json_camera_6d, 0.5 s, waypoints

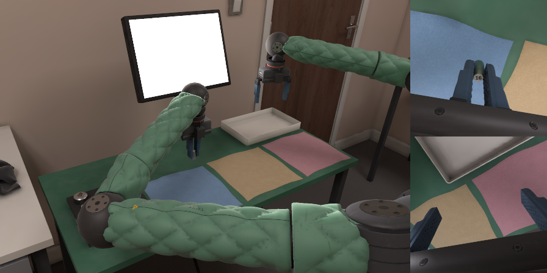R 256 -150 1391, -3 88 48, 95 -12 29, 110. L -41 56 1222, -4 88 48, 83 -24 50, 15. Base. Camera 727, 4 -88 -48
{"right": {"position": [0.256, -0.150, 1.391], "rotation": [-0.313, -0.464, 0.829, 0.949, -0.122, 0.290], "gripper": 0.110}, "left": {"position": [-0.041, 0.056, 1.222], "rotation": [-0.554, -0.421, 0.718, 0.832, -0.239, 0.501], "gripper": 0.015}, "base": [0.000, 0.000, 0.000]}

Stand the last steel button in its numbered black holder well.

{"right": {"position": [0.256, -0.150, 1.391], "rotation": [-0.312, -0.464, 0.829, 0.949, -0.121, 0.290], "gripper": 0.110}, "left": {"position": [-0.155, 0.123, 1.091], "rotation": [-0.555, -0.418, 0.720, 0.831, -0.238, 0.502], "gripper": 0.000}, "base": [0.000, 0.000, 0.000]}
